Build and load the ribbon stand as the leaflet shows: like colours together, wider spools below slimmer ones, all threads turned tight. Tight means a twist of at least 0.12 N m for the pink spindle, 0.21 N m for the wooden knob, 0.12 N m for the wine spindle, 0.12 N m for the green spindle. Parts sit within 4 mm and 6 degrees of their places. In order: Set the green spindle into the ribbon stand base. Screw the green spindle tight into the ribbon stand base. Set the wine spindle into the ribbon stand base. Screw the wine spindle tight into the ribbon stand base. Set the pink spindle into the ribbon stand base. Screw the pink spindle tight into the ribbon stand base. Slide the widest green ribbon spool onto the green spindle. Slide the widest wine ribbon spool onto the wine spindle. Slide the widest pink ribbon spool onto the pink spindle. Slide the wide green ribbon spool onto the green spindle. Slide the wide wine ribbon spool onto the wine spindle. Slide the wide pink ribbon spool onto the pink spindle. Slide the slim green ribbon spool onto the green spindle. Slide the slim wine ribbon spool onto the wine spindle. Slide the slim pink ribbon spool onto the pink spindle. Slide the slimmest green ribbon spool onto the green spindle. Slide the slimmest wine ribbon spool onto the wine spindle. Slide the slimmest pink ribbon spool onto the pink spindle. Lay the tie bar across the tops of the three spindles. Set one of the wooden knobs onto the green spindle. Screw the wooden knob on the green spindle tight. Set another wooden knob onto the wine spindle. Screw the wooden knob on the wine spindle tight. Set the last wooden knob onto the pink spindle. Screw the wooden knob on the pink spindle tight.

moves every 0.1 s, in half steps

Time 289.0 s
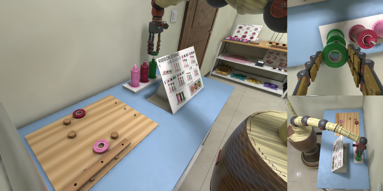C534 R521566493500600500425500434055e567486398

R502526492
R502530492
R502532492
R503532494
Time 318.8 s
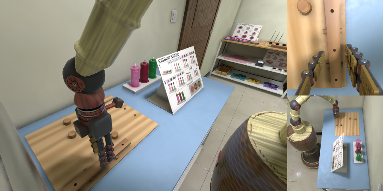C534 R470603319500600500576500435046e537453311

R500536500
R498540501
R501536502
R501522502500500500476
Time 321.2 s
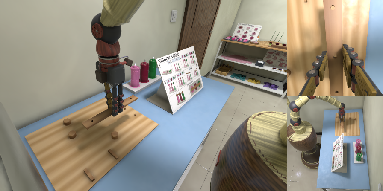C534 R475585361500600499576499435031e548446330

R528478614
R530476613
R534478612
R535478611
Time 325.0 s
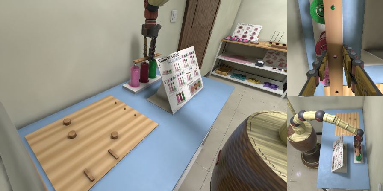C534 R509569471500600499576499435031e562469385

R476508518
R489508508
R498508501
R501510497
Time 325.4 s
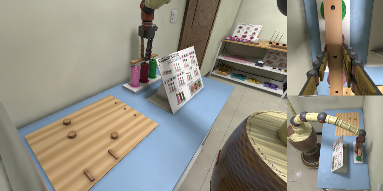C534 R506571474500600500576500435031e560474387

R502510495
R501508497
R501502497
hold
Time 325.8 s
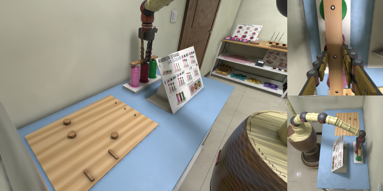C534 R506574474500600500576500435031e560476388

hold
hold
hold
R501502497
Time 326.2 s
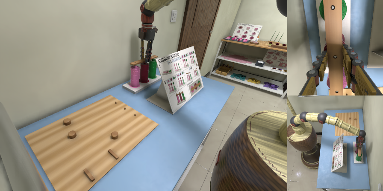C534 R506573474500600500576500435031e560475387

R501506497
R502508495
R502506495
hold
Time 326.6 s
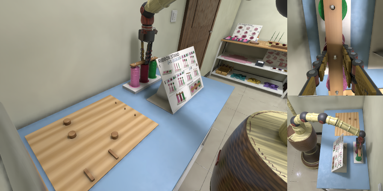C534 R506576474500600500576500435031e560476388

hold
R501496497
hold
R501496497500500500515
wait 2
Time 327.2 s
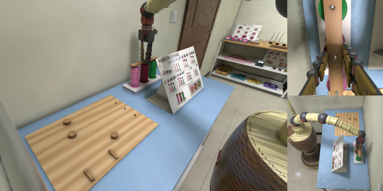C534 R506576474500600500576500435031e559477388

hold
hold
hold
hold
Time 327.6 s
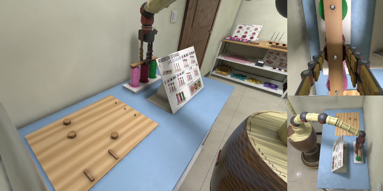C534 R506576474500600500576500435046e559477388

hold
R502476495
R499456489
R494438469500502500497
R488440440
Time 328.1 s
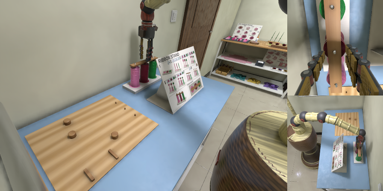C534 R505569472500600500576500435046e560472385

R480456413500506500500
R475480393500510500500
R474504386500512500500
R474516386500514500500
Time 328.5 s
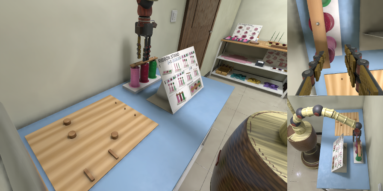C534 R500565452500600501572501430043e560458373

R475524388499514498500
R475528388497516499500
R476530390497516499500
R476530390498516501500
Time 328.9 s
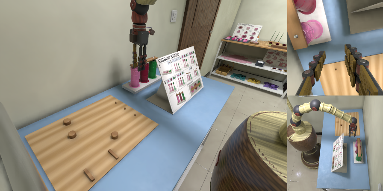C534 R495571430500600500563500423043e558451362

R476530390500514500500
R478532389500514500500
R476532390498516501500
R477532392498516501500
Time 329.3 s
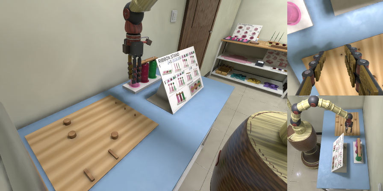C534 R489578407500600501555501416043e555448351

R477532392497516499500
R477532392497514499500
R475532393498514501500
R478532393498516501500
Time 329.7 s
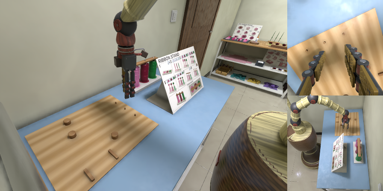C534 R484586385500600500545500411043e551448342

R478532393498516501500
R478530393498514501500
R477530396498510501500
R481532403498508501500
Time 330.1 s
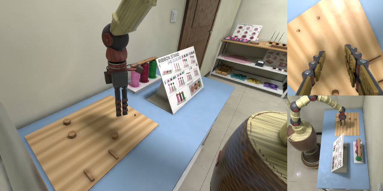C534 R479593363500600500536500407043e546449333

R484532420
R488530440498502501500
R493524467
R499518485
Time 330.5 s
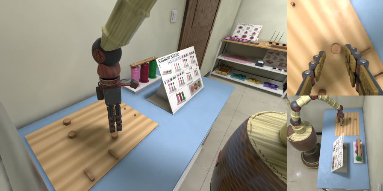C534 R475600350500600500534500406043e541452327

R503510496
hold
hold
hold
hold
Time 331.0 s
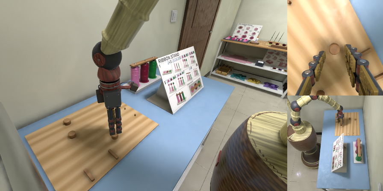C534 R475601350500600500534500406043e541453327

hold
R503496505
hold
hold
hold
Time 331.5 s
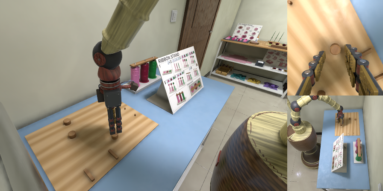C534 R475601350500600500534500406043e541453328

R502508499
R502522499
R502540499
R500548500
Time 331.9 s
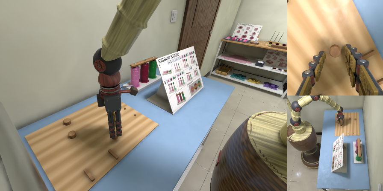C534 R475607350500600500534499406043e538456328

R502542499
R502526499501500502477
R504514500
R503506501
